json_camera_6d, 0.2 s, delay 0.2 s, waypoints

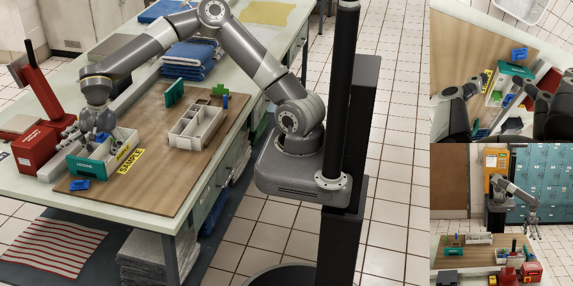R -370 16 1606, -12 70 70, -99 -13 -3, 51, tips 0 -41 176, 30 124 157, 0 34 178, -30 124 157. Base. Camera 1946, -5 -83 -56
{"arm": {"position": [-0.370, 0.016, 1.606], "rotation": [-0.070, 0.699, -0.711, -0.991, -0.132, -0.031], "gripper": 0.051, "thumb": [0.000, -0.041, 0.176], "index": [0.030, 0.124, 0.157], "middle": [0.000, 0.034, 0.178], "ring": [-0.030, 0.124, 0.157]}, "base": [0.000, 0.000, 0.000]}

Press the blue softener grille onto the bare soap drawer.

{"arm": {"position": [-0.438, 0.061, 1.635], "rotation": [0.035, 0.847, -0.530, -0.999, 0.012, -0.047], "gripper": 0.034, "thumb": [0.000, -0.033, 0.175], "index": [0.030, 0.125, 0.157], "middle": [0.000, 0.027, 0.177], "ring": [-0.030, 0.125, 0.157]}, "base": [0.000, 0.000, -0.001]}
